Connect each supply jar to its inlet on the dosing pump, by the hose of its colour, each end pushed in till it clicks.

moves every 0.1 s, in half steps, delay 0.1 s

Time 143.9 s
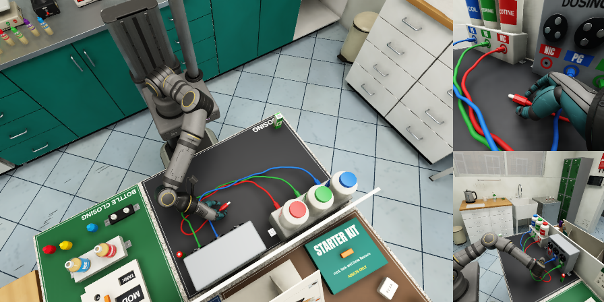C563 R483719306550579536561498421014t513520604i513559605m505536562e466662378

hold
Rt500502500i500498500
Rt500505500i500496500
Ri500496500
Rt500504500i500495500
Rt499504500i500495500
Rt499504500i500495500
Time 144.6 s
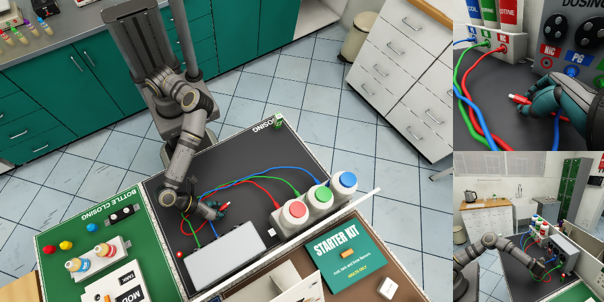C563 R483719306550579537561498421007t513526604i513553605m505536562e467662378

Rt499504500i500495500
Rt500504499i501495499
Rt501514495i502486494m500500498
Rt502523490i504478489m500500497
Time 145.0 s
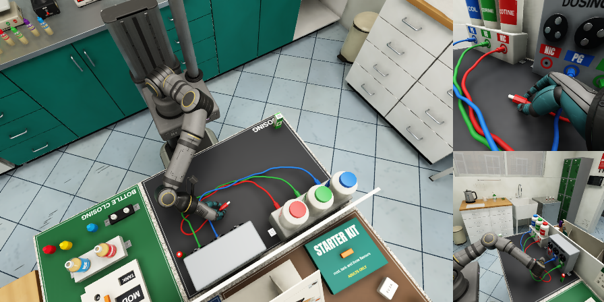C563 R483719306550579536561498421005t513526605i513551606m505536562e467662378

Rt501515494i502486494
Rt501511496i502490497m500500497
Rm500500497
hold
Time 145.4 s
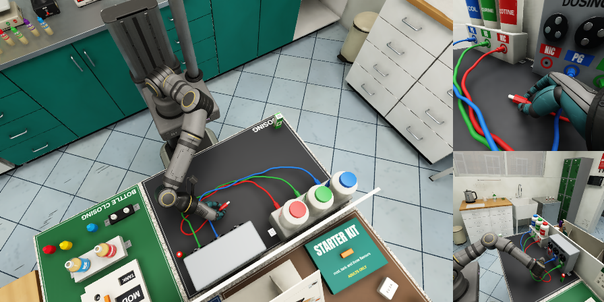C563 R483719306550579537561498421004t513527604i513551605m505537559e467662378

Rm500500497
hold
R500496500500502500500
R499486498503510501500i501489496m500500498
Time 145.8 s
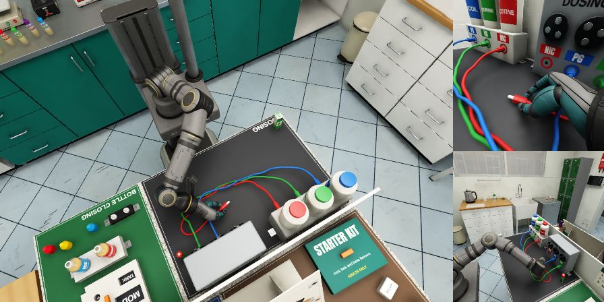C563 R483719306550579536561498421004t513527604i514551605m505537556e467662379

R499474498504518500500
R499468498504530500500
R500468500504538500500t502511497m500501498
R500472500504544500500
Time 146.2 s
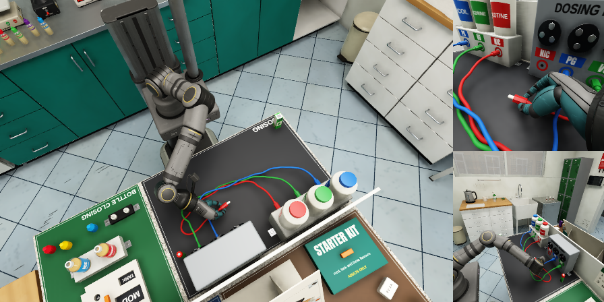C563 R483715305554578531550500413004t513527604i513551605m505537554e469658383

R500474500507546502500
R500476500507548502500
R500478500507548502500
R500480500507548502500
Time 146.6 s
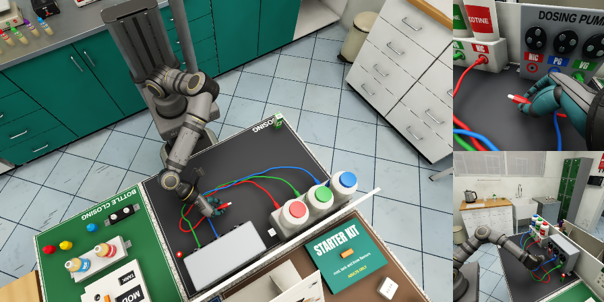C563 R483711305560578519526504403004t513527604i513550605m505538553e473654391

R502480499507548502500
R501482497506548500500
R503482497504548500500
R503484497505548502500e525500553
